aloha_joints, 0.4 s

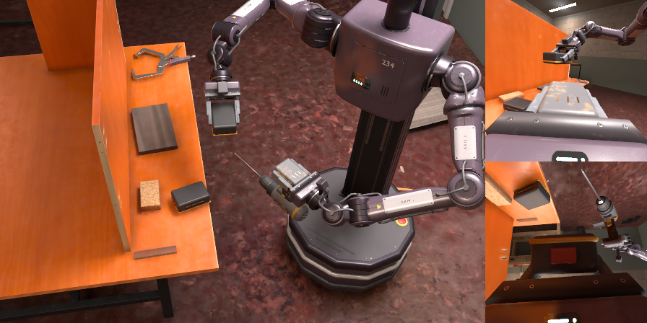R joints 103 123 -107 128 -42 22 58, 401 -351 275, 62 54 -57, -68 74 -4, 74. L joints 55 33 -96 88 4 48 -126, 405 -117 208, -21 -97 11, -98 21 0, 62. Torso joints 593. Camera 1380 408 1423, -56 -39 -73, -58 81 1
[0.955, 0.571, -1.669, 1.539, 0.064, 0.841, -2.195, 0.56, 1.796, 2.141, -1.871, 2.232, -0.740, 0.382, 1.014, 0.68, 0.593]

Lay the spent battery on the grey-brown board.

[0.958, 0.574, -1.667, 1.546, 0.065, 0.838, -2.192, 0.47, 1.791, 2.229, -1.947, 2.081, -0.639, 0.352, 0.992, 0.59, 0.592]
